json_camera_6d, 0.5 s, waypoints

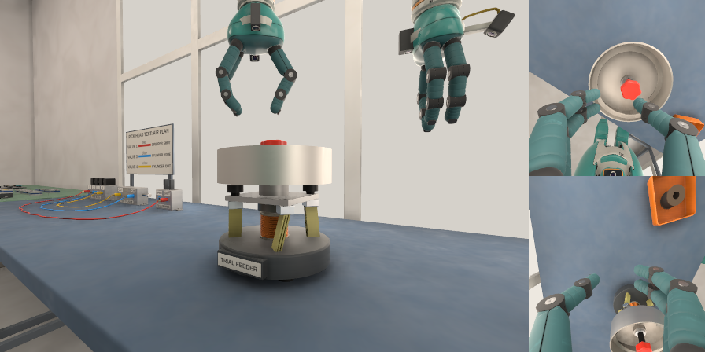R 250 -87 347, 1 100 2, -37 3 -93, 48, tips 0 -33 146, 12 32 146, -12 32 146. L -14 -116 381, 0 100 1, 100 0 2, 46, tips 0 32 145, 12 -31 146, -12 -31 146. Base. Camera 145, 0 -100 -2
{"right": {"position": [0.250, -0.087, 0.347], "rotation": [0.928, 0.000, -0.374, -0.374, 0.026, -0.927], "gripper": 0.048, "thumb": [0.000, -0.033, 0.146], "index": [0.012, 0.032, 0.146], "middle": [-0.012, 0.032, 0.146]}, "left": {"position": [-0.014, -0.116, 0.381], "rotation": [-0.022, -0.015, 1.000, 1.000, 0.001, 0.022], "gripper": 0.046, "thumb": [0.000, 0.032, 0.145], "index": [0.012, -0.031, 0.146], "middle": [-0.012, -0.031, 0.146]}, "base": [0.000, 0.000, 0.000]}

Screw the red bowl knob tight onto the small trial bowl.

{"right": {"position": [0.249, -0.087, 0.348], "rotation": [0.928, -0.001, -0.374, -0.374, 0.026, -0.927], "gripper": 0.048, "thumb": [0.000, -0.033, 0.146], "index": [0.012, 0.032, 0.146], "middle": [-0.012, 0.032, 0.146]}, "left": {"position": [-0.163, -0.097, 0.391], "rotation": [-0.022, -0.013, 1.000, 1.000, 0.002, 0.022], "gripper": 0.046, "thumb": [0.000, 0.031, 0.145], "index": [0.012, -0.031, 0.146], "middle": [-0.012, -0.031, 0.146]}, "base": [0.000, 0.000, 0.000]}
